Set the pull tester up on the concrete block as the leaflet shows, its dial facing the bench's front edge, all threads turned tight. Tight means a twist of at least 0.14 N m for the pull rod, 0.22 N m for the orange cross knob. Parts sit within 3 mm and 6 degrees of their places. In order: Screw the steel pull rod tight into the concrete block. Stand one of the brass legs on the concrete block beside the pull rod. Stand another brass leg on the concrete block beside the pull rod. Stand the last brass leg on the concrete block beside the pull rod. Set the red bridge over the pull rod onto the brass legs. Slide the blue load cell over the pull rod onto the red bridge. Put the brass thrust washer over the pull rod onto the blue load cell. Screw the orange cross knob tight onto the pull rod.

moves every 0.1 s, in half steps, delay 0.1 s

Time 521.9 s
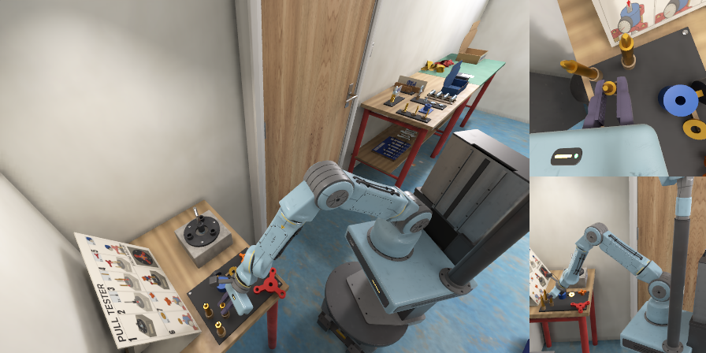C541 R462700324439569462447500585015e538598356

R498446505
R488428523503510492500
R474428546508522483500
R462442564509532476500
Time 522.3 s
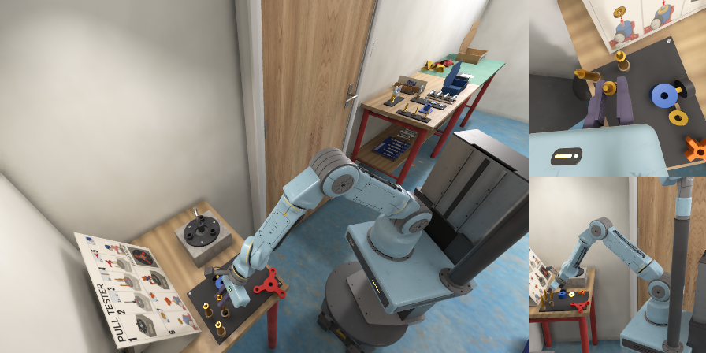C541 R459687329440574469454501589015e542590365

R455462578510540474500
R449476589509544476500
R446474593507548482500e479522537
R442470599503550488500e477526543
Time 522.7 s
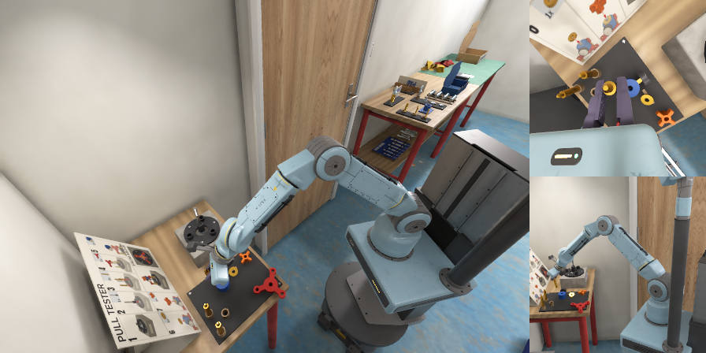C541 R448680348448585493486500599015e538592377

R442470599503548497500e478526535
R442470597502550506500e481524517
R439468596506550513500e482524503
R442468593509546520500
